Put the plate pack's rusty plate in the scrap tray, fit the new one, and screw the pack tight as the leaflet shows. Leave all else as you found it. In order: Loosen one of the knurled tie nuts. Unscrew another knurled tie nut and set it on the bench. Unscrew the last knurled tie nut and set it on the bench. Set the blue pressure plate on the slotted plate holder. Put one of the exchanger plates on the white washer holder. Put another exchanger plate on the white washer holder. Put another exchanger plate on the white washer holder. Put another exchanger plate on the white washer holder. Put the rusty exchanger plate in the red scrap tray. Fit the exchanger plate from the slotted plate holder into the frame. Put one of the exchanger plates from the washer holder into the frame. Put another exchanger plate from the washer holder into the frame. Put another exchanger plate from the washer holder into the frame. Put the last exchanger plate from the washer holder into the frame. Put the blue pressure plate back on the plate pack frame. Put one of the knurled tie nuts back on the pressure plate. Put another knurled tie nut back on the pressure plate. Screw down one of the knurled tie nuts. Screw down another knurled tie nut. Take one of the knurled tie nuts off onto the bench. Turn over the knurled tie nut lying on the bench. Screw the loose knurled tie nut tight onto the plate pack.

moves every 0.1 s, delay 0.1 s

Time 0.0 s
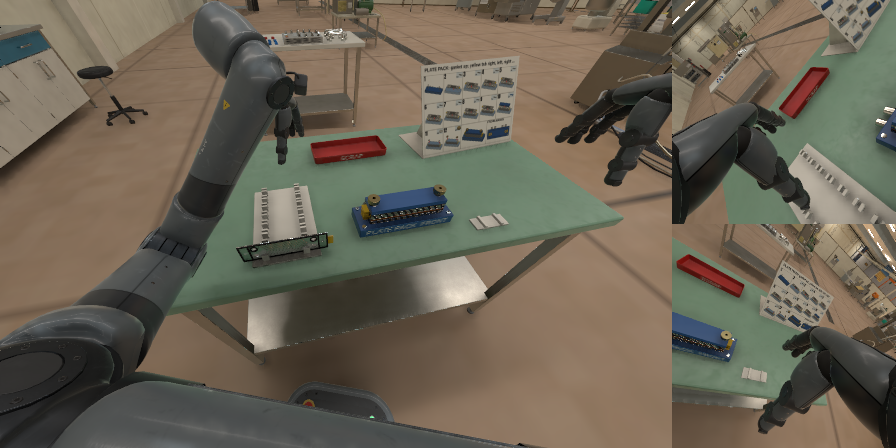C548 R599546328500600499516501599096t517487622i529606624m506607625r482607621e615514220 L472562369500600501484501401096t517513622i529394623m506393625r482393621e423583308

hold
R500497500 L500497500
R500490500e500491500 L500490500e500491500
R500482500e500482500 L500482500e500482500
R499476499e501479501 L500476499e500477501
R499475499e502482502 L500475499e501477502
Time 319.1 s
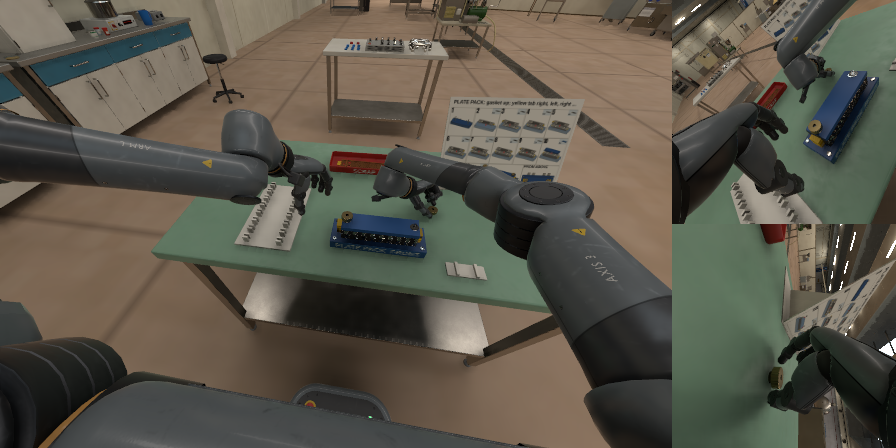C548 R578628380564570468556486582028t517516624i526576625m506544571r487540564e568556303 L484588351505600500441503419070t516497623i527410625m506410624r484410621e390517290

hold
Rm500500502
hold
R500496500
R500490500
R500487499500498503500t500498500i500502500
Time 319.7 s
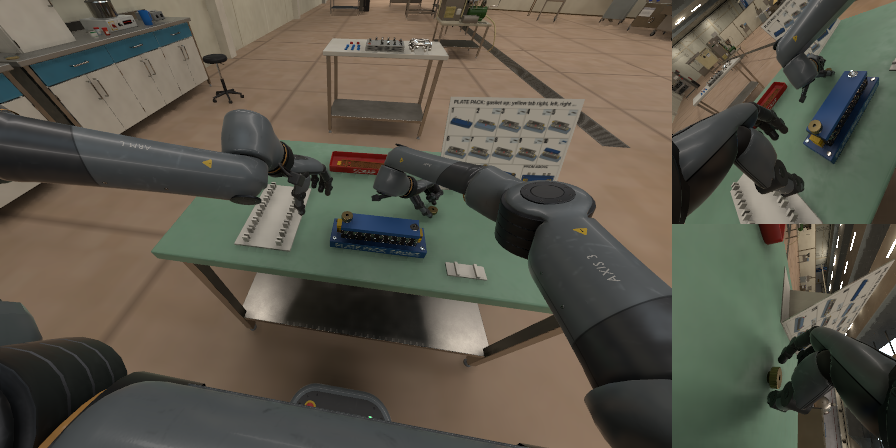C548 R578626380564570469556486582028t517515624i526577625m506544575r487541566e569554302 L484588351505600500441503419070t516497623i527410625m506410624r484410621e390517290

R501489499502495508500
R502491499503493512500t500497500i500503500
R502492499503491515500
R501493499503491516500t500497500i500503500
R502494499503491515500
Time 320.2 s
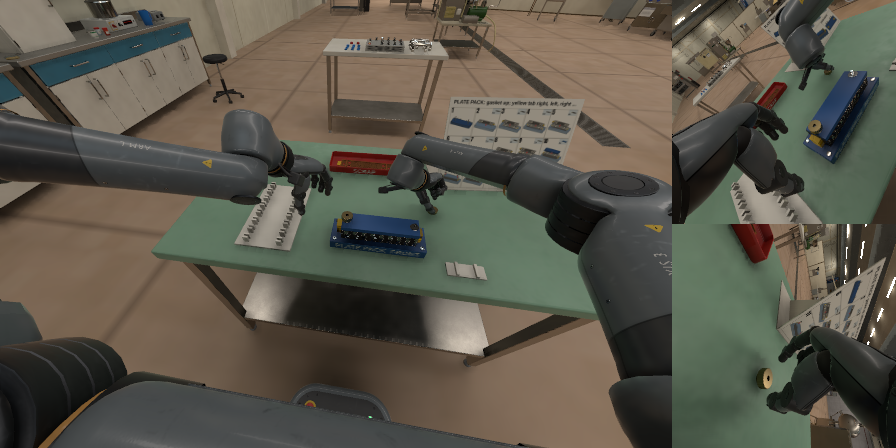C548 R578621380551584480546493588033t517512624i527580625m506544575r487541566e585547297 L484588351505600500441503419070t516497623i527410625m506410624r484410621e390517290

R501494499503491515500t500496500i500504500
R502495499503491515500
R502495499503491515500t500496500i500504500
R502495499503491515500t500498500
R502495499503491515500t500497500i500503500
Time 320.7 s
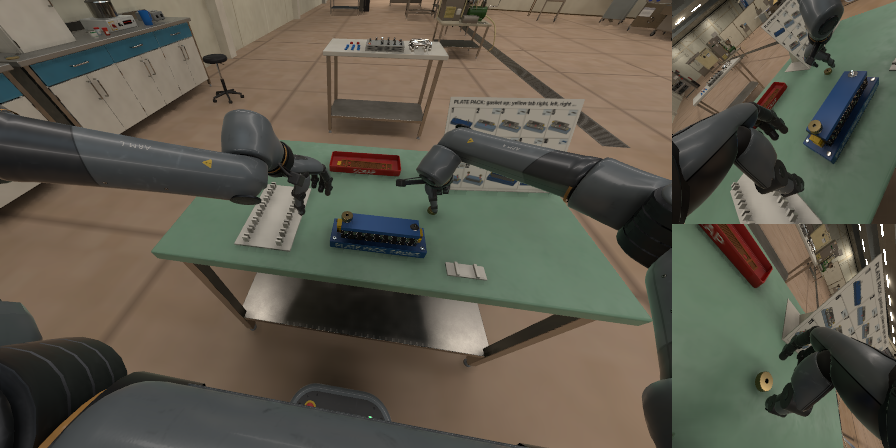C548 R578619380528596493532498595041t517507624i527585625m506544575r487541566e600545287 L484588351505600500441503419070t516497623i527410625m506410624r484410621e390517290

R502496500503491515500
R502496500504491516500t500497500i500503500
R503496499504491516500
R503496500503494512500t500498500
R502498500501497506500
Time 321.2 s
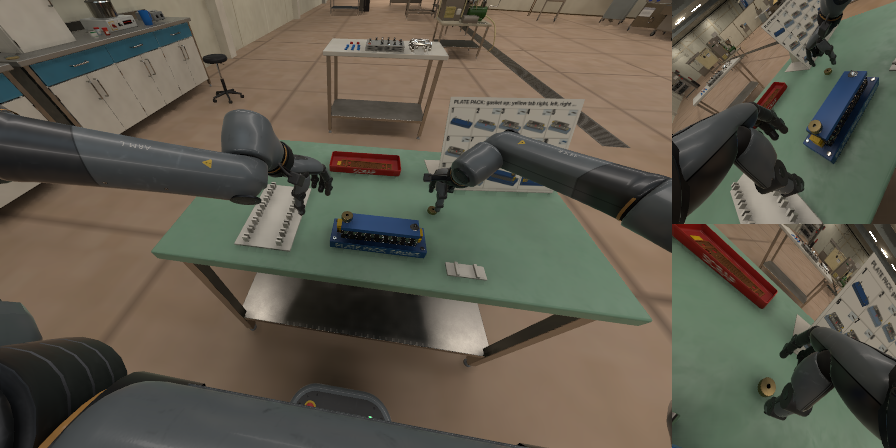C548 R578616380503600502517498598046t517504624i527589625m506544575r487541566e609547277 L484588351505600500441503419070t516497623i527410625m506410624r484410621e390517290

hold
hold
hold
Ri500501500m500500501
Rt500496500i501506500m500501511r500499505
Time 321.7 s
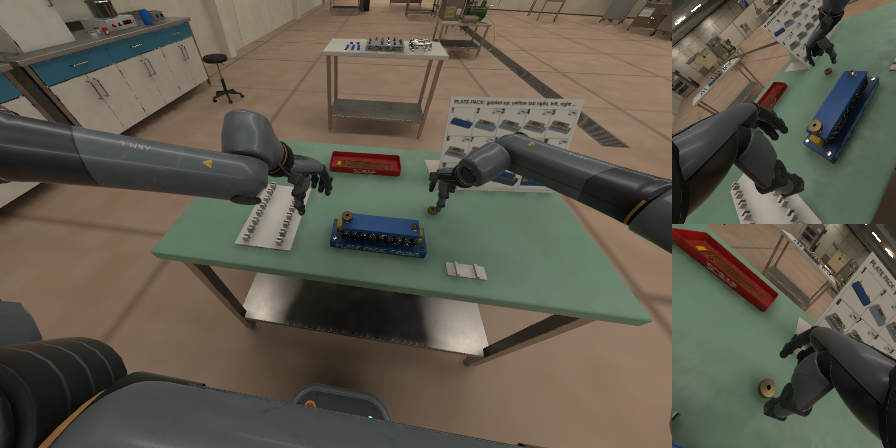C548 R578616380501600502517498599046t517503624i527589625m506544575r487541566e609547277 L484588351505600500441503419070t516497623i527410625m506410624r484410621e390517290

Rt500490500i501511500m500510532r500501525
Rt500486499i501514499m500538546r499527549
Rt501488498m500559536r496555548
Ri501506498m500544517r495563526
R500500500i500502499m500526501r497537505
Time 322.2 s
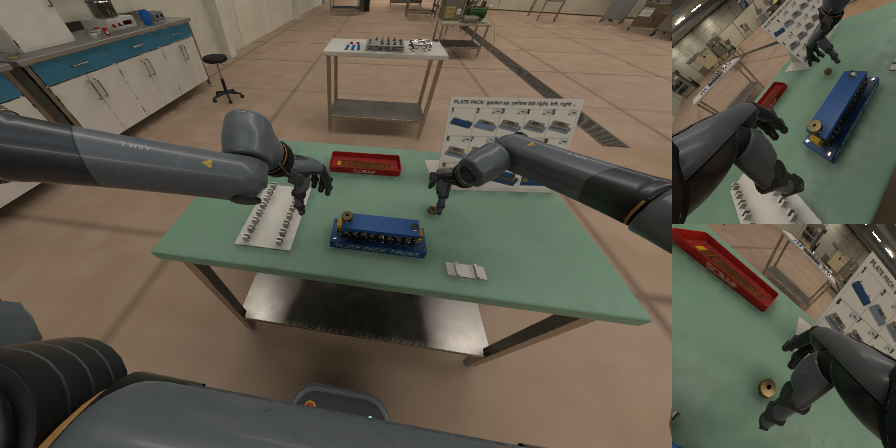C548 R578616380501600502517498599095t517488622i529605624m506596626r484589623e609547277 L484588351505600500441503419070t516497623i527410625m506410624r484410621e390517290

Rm500512499r498517498
Rr499507499
hold
hold
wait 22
R500505499t500510502i500498500m500495500r500496500
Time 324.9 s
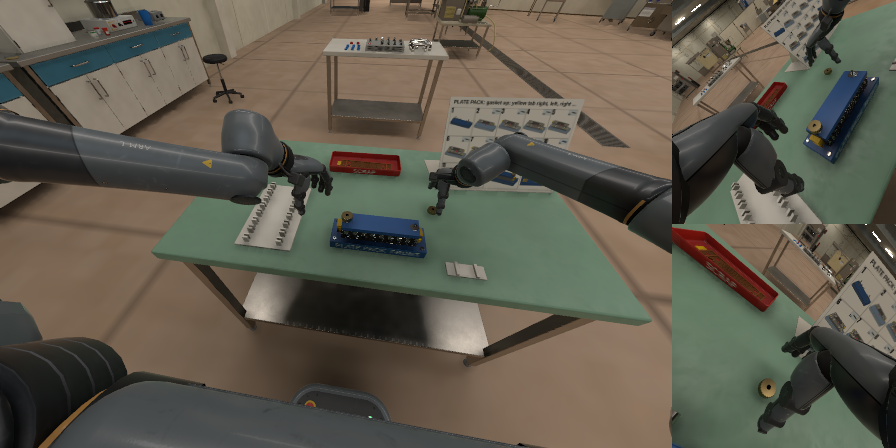C548 R578617380501600502517498599096t517487622i529602625m506607625r482607621e609547277 L484588351505600500441503419070t516497623i527410625m506410624r484410621e390517290

R501510499t500516502i499492500m500490500r501490500
R502512499t499516501i499490500m500489500r501489500
R502512499t499511500m500489500r501489500
R501512499t500510500i499493499m500489500r501489500
R501512499t500506500i499491500m500488500r501489500
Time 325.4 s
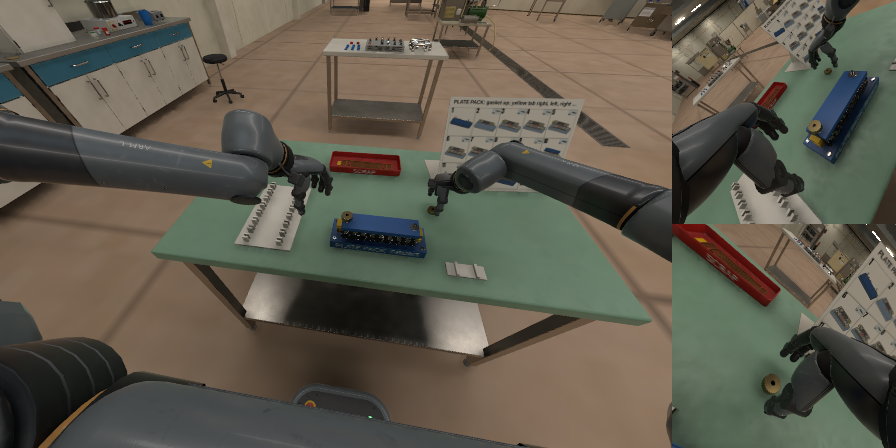C548 R579623380501600502517498599067t517507624i527589625m506592625r483591621e609549277 L484588351505600500441503419070t516497623i527410625m506410624r484410621e390517290

R501510499t500507500i499490500m500488500r501489500
R500509500i499491500m500489500r501490500
R500509500i500496500m500495500r500495500
R500509500t500502500i500497500m500497500r500496500
R500505500t500503500
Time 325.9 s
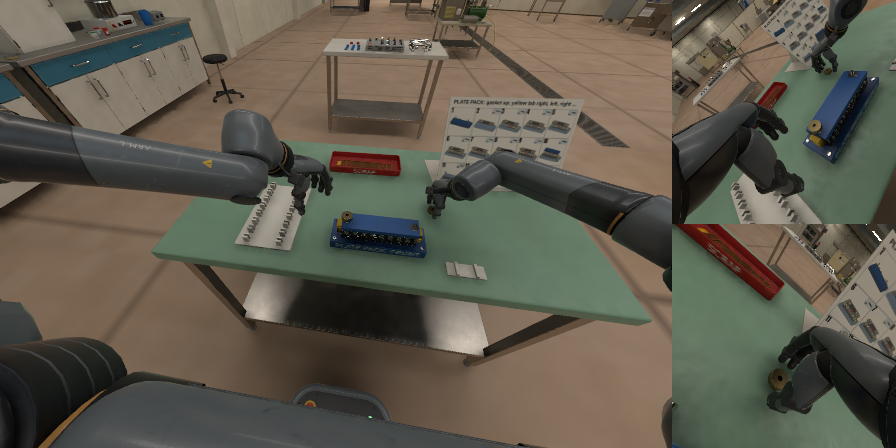C548 R579628380501600502517498599048t517514624i526578625m506578625r485579621e608552278 L484588351505600500441503419070t516497623i527410625m506410624r484410621e390517290

Rt500503499i500496499m500497499
Rt500501500i500500499m500499500
Rt500501500
Rm500501500
R500500500
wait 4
Rt500503500i500498500m500497500r500497500
Rt500509500i499492500m500492500r501491500
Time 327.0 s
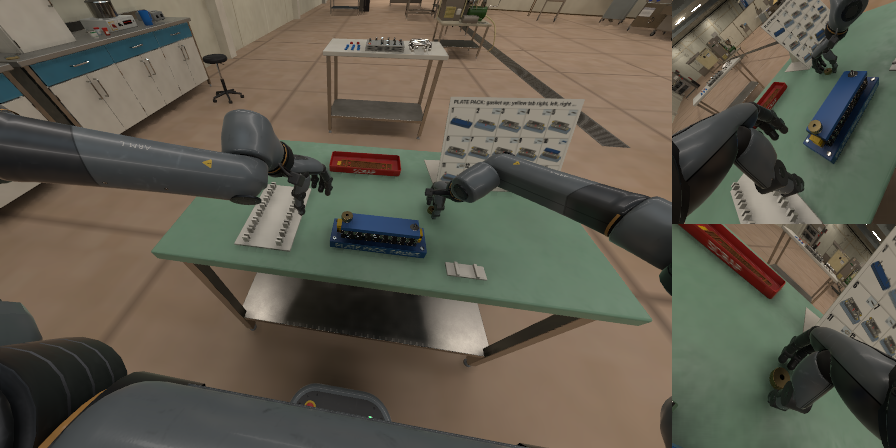C548 R579628380501600502517498599044t517517624i526577624m506577624r485577621e608552278 L484588351505600500441503419070t516497623i527410625m506410624r484410621e390517290

Rt500512500i499489500m500488500r501487500
Rt500511500i499489500m500488500r501487500
Rt500497500i499490500m500493500r501494499
Rt500504498i500500499m500501499r500500499
R501500499t501512497i500499499m500501499
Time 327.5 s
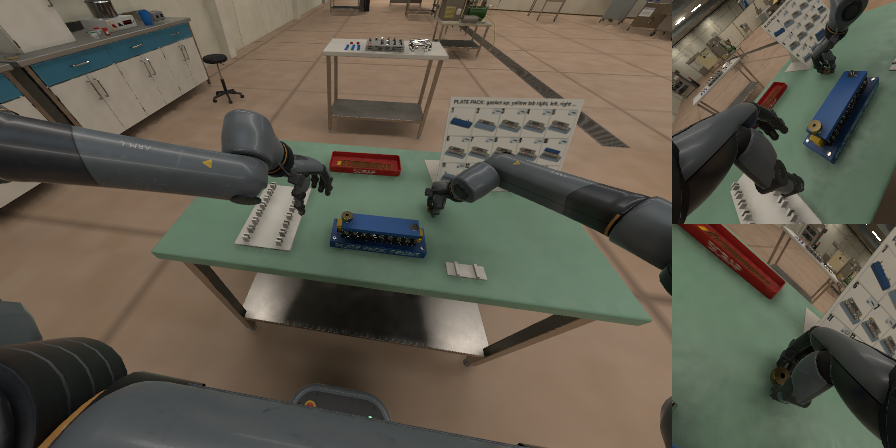C548 R579628380501600502517498599026t517523624i525565625m506565625r486562621e608552278 L484588351505600500441503419070t516497623i527410625m506410624r484410621e390517290

Rt502517496
Rt501511497i500496499m500498499
Rt501510498i499492498m500494498r500498500
Ri499491498m500493498
hold
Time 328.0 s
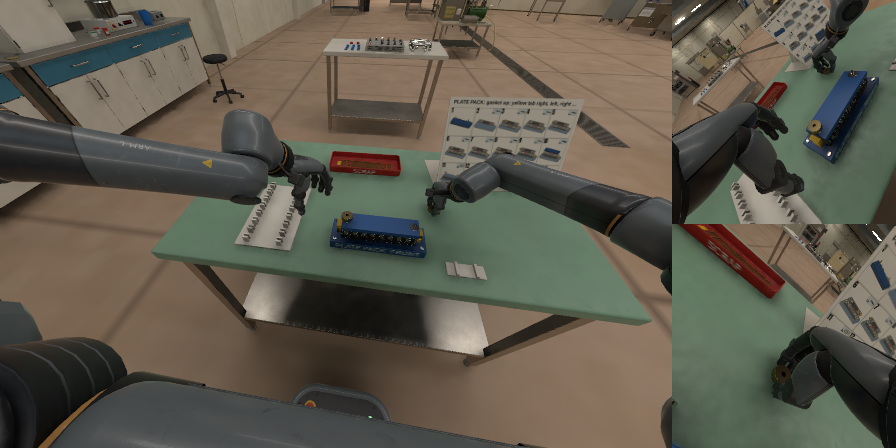C548 R579628379501600502517498599024t517528623i525569624m506568625r486563621e608552277 L484588351505600500441503419070t516497623i527410625m506410624r484410621e390517290

Rt501511497
R500498500
R499489500
R498478499
R494468492500497500500
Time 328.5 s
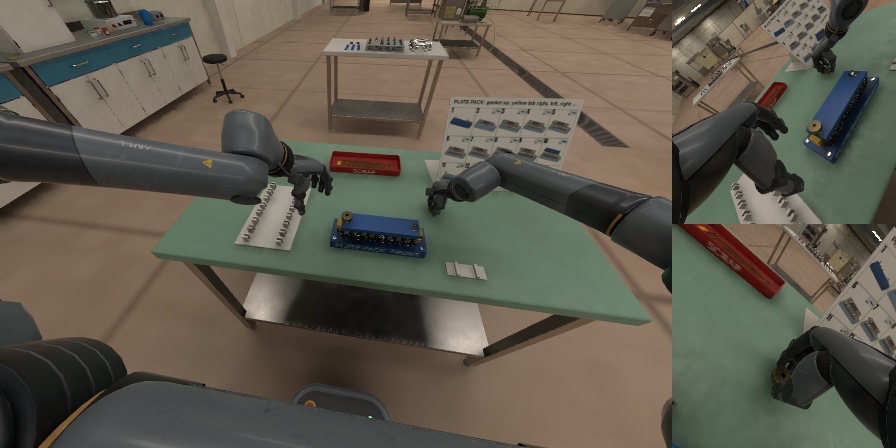C548 R579625379501600502517498599024t516527623i525567624m506567624r486562621e609550277 L484588351505600500441503419070t516497623i527410625m506410624r484410621e390517290

R488462483500494500500t502513497
R485460479500493500500t502515496
R483463477500493500500t502516496i499491498m500494498
R480470475499493500500t502517496
R477480471499492500500
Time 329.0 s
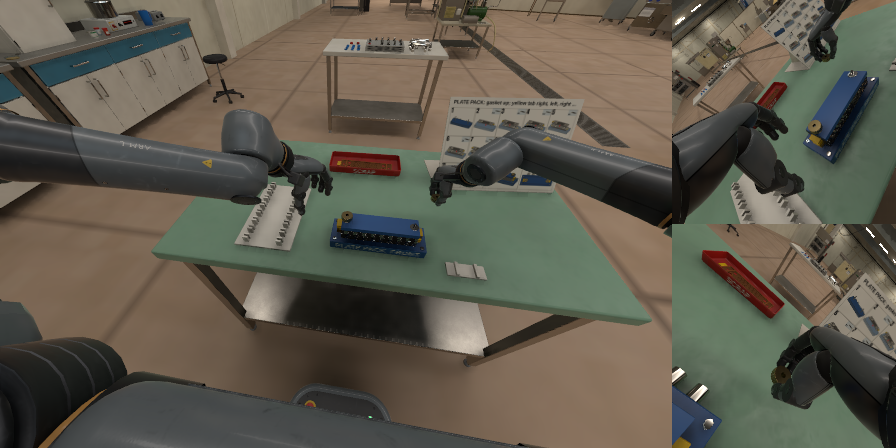C548 R572606370501600503506497600023t517528623i525567624m506567625r486562621e614541269 L484588351505600500441503419070t516497623i527410625m506410624r484410621e390517290

R473490467499492500500
R471497464499491500500
R471500464499491500500
R472502467500492500500
R478505475500494500500
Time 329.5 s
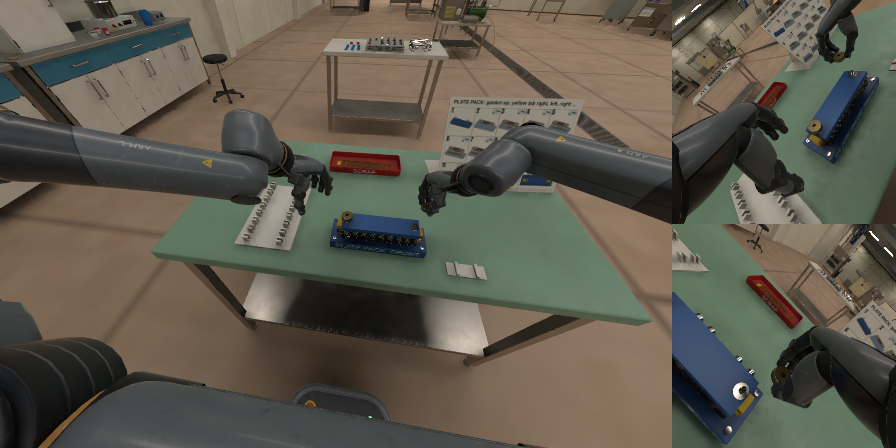C548 R557602353501600502490498600023t517528623i525568625m506568625r486562621e618537262 L484588351505600500441503419070t516497623i527410625m506410624r484410621e390517290

R487507484
R494506492
hold
hold
hold
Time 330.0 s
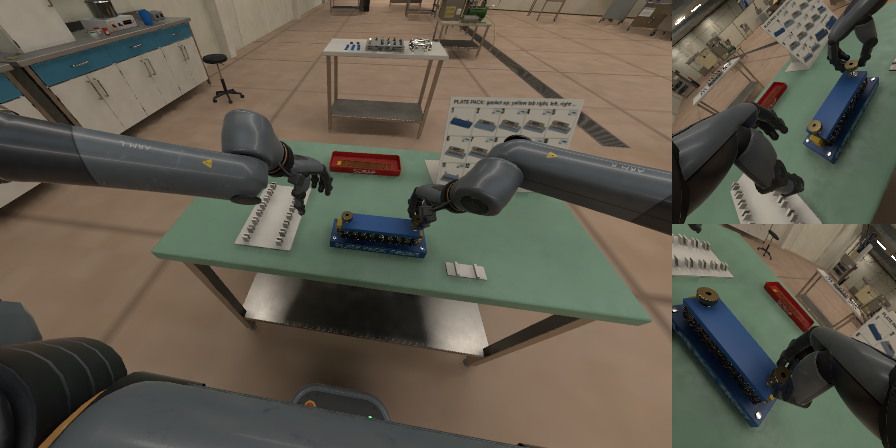C548 R552605347501600502487498599023t517528623i525568625m506568625r486562621e618538261 L484588351505600500441503419070t516497623i527410625m506410624r484410621e390517290

hold
R499499500
R498500500
R498501500
hold
R500502500
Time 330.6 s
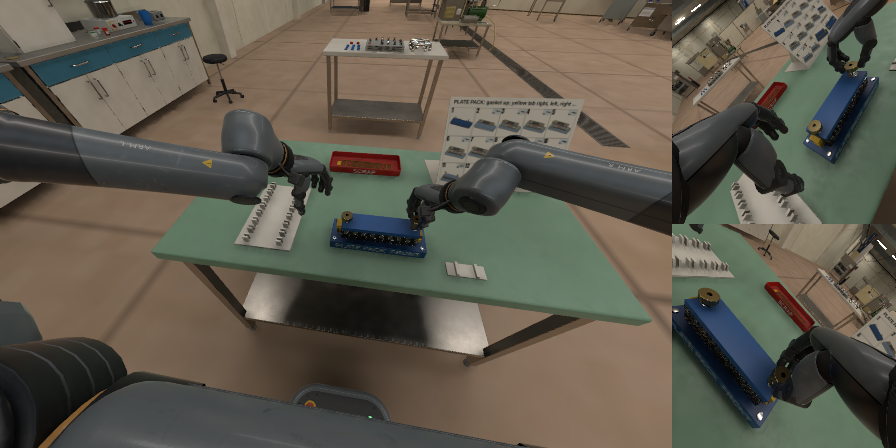C548 R551605347501600502487498599023t517528623i525568625m506568625r486562621e618538262 L484588351505600500441503419070t516497623i527410625m506410624r484410621e390517290

R500503500
R500503499
R500503499
R500503499
R500499500
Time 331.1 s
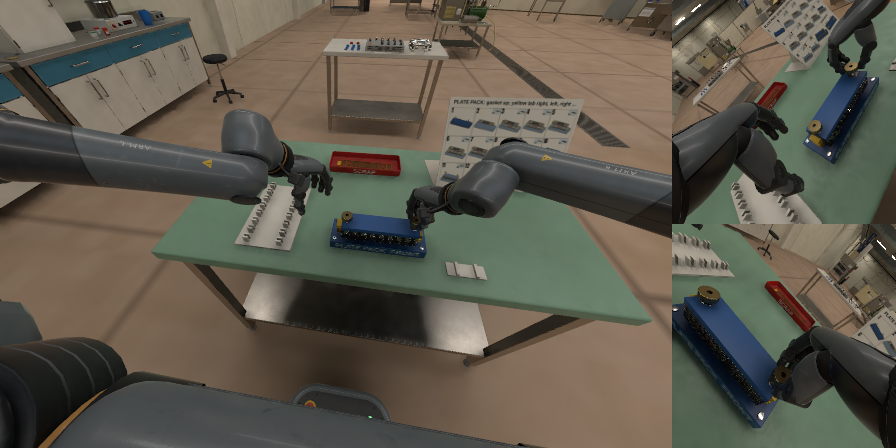C548 R551606347501600502487498599023t516528623i525568625m506568625r486562621e618539262 L484588351505600500441503419070t516497623i527410625m506410624r484410621e390517290

R499498500
hold
Rt503516495i499490497
hold
hold
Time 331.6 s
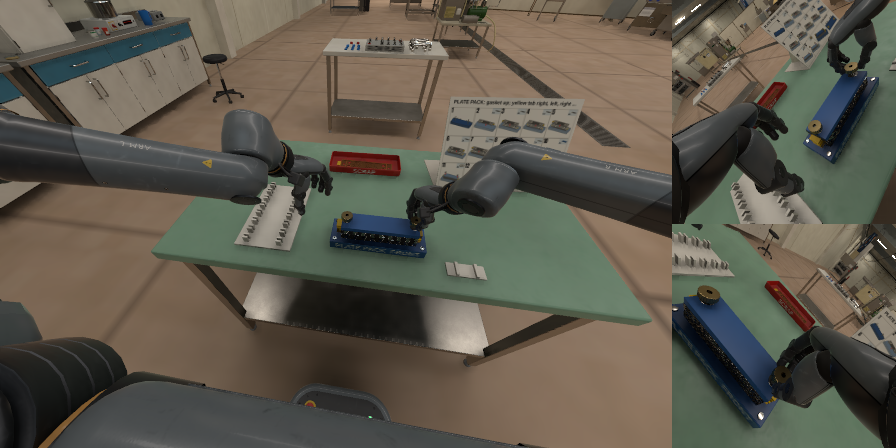C548 R551606347501600502487498599023t516528623i525568625m506568625r486562621e618538262 L484588351505600500441503419070t516497623i527410625m506410624r484410621e390517290

hold
R499500499
R499501499
R499502499
R500503499
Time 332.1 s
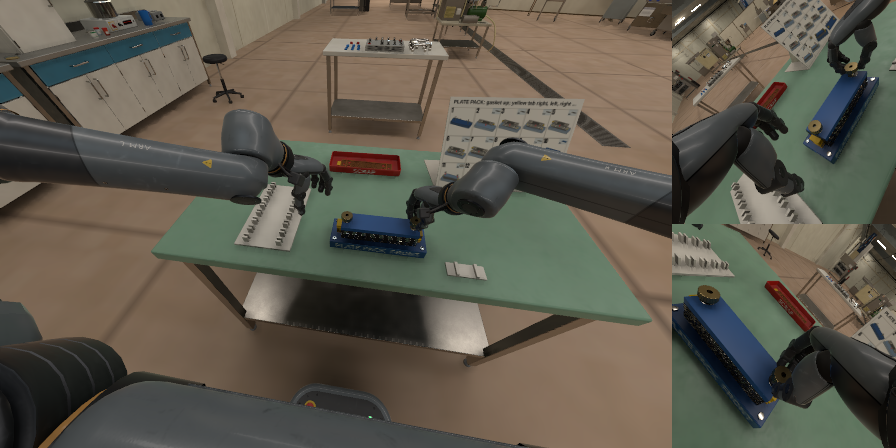C548 R551606347501600502487498599023t516528623i525568624m506568625r486562621e618539262 L484588351505600500441503419070t516497623i527410625m506410624r484410621e390517290

R500503499
R499502499
hold
R499501499
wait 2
R500499500
hold
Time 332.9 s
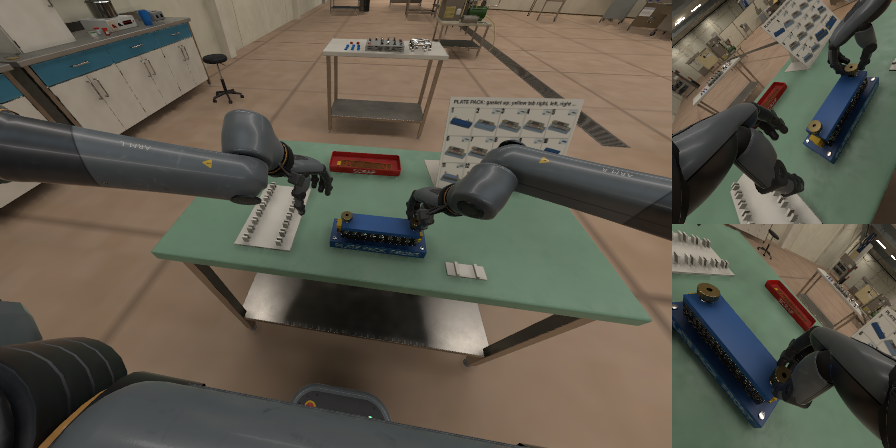C548 R551607347501600502487498599023t517529623i525567624m506568625r486562621e618539262 L484588351505600500441503419070t516497623i527410625m506410624r484410621e390517290

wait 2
R499500499t502510497i500494498m500495498
Rt500502500i500498500m500499500
R498501499t500499500i500501500m500501500r500501500
Rt500499500i500501500m500502500r500502500
Rt500498500i500502500m500502500r500503500
Rt500498500i500503500m500502500r500503500
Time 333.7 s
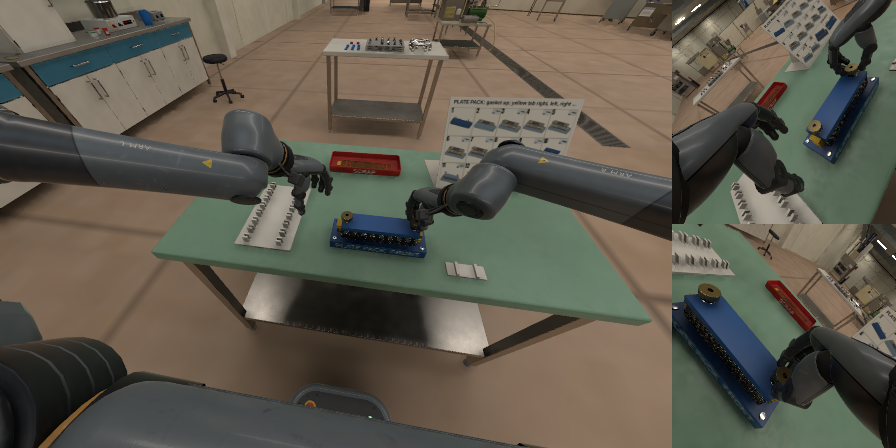C548 R551607347501600502487498599026t517527623i526569624m506570625r486564621e618539263 L484588351505600500441503419070t516497623i527410625m506410624r484410621e390517290

Rt500492500i501507500m500506500r499510500
Rt500487500i501512500m500511499r499516500
Rt500483500i501516500m500515499r498517501
Rt500486500r499514500
Rm500506500
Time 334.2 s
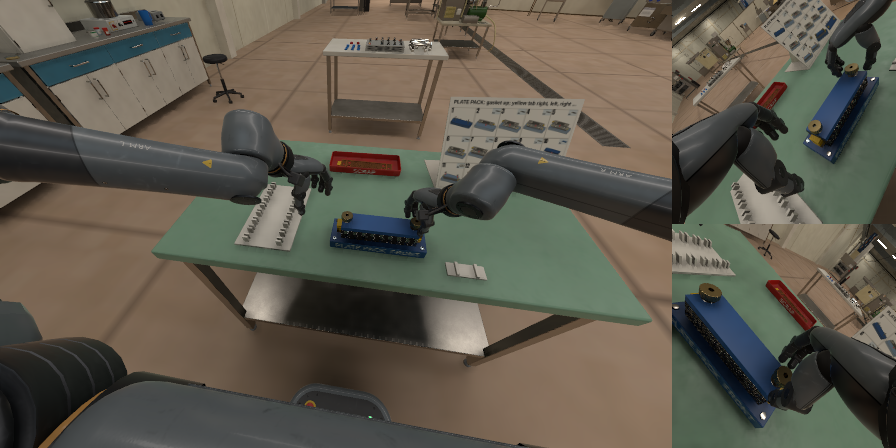C548 R551607347501600502487498599056t516511624i527584625m506584624r484582621e618539263 L484588351505600500441503419070t516497623i527410625m506410624r484410621e390517290

hold
Rr500502500
Rr500501500
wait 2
R501499502
R501499510
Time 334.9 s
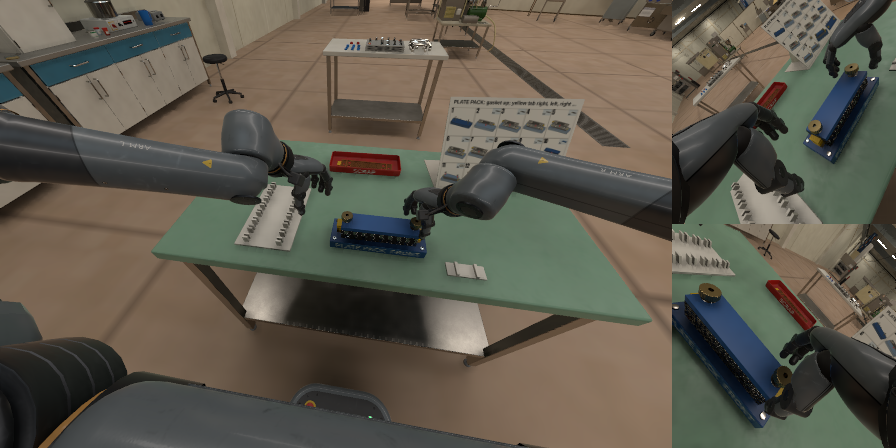C548 R551607347501600502487498599066t516505623i527588624m506588624r484588621e618539263 L484588351505600500441503419070t516497623i527410625m506410624r484410621e390517290

R498499518
R488500521
R482500521
R486500521500500500500
R496500522t501507500
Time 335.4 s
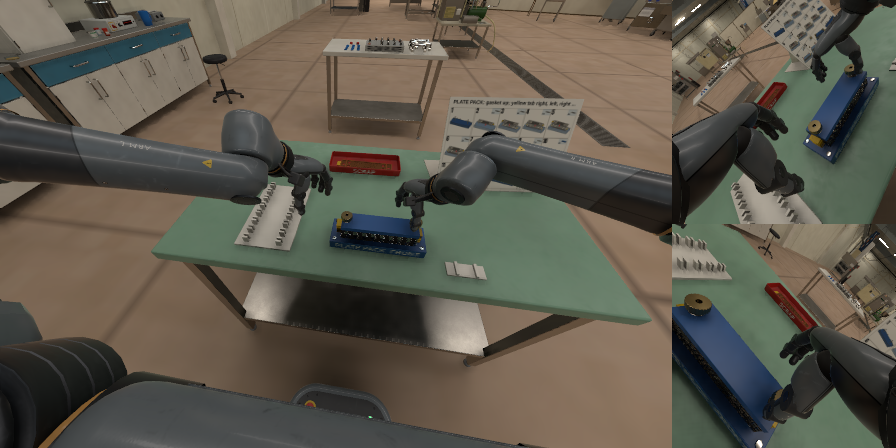C548 R546607357501600501487499599072t518499623i527588624m506588624r484588621e613542273 L484588351505600500441503419070t516497623i527410625m506410624r484410621e390517290

R509500521t499508500
R519500515t497508500
R525500504
R524501492t495501500
R517501483t495498500 L501499499
